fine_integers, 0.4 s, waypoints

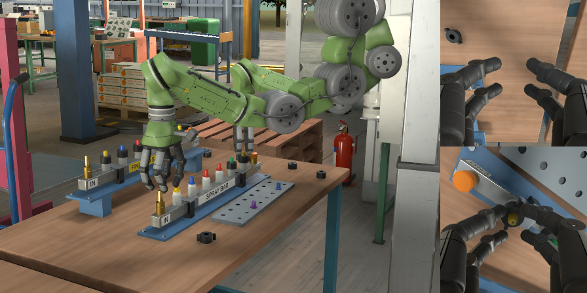R 441 -134 124, 0 0 -100, -46 89 0, 16, tips 18 -16 147, 18 16 146, -18 16 147, -18 -15 147. L 426 496 204, 0 0 -100, 17 99 0, 28, tips 18 22 147, 18 -22 146, -18 -22 147, -18 22 147. Base. Camera -148 1669 633, 34 -91 -26, -94 -35 0
44065,-13367,12368,-7379,30515,-10,1580,1806,-1609,14671,1842,1572,14629,-1842,1640,14666,-1842,-1549,14694,42551,49562,20384,-2626,-31306,31,2831,1842,2210,14666,1842,-2222,14623,-1842,-2214,14673,-1842,2214,14651,0,0,0

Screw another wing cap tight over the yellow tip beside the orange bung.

44060,-13438,12364,-20808,23482,-39,1644,1803,-1586,14663,1842,1695,14656,-1842,1690,14684,-1842,-1627,14663,42530,49577,20415,-2570,-31311,-47,2845,1842,2277,14695,1842,-2164,14614,-1842,-2210,14601,-1842,2228,14587,-35,48,0
